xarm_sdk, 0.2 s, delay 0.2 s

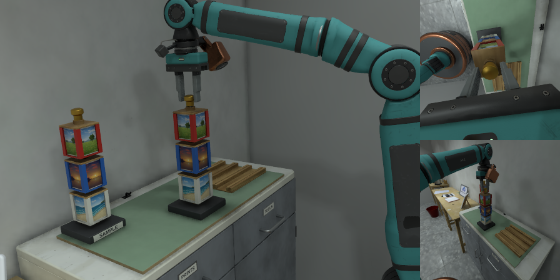R 650 -59 348, 0 0 -100, 95 -31 0, 41. Camera 311 1012 520, 25 -93 -26, -97 -24 -6
arm.set_servo_cartesian([650.0, -59.5, 347.6, -179.8, -0.1, 72.2])
arm.set_gripper_position(314)

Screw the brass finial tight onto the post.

arm.set_servo_cartesian([649.9, -59.3, 347.5, -180.2, -0.2, 134.4])
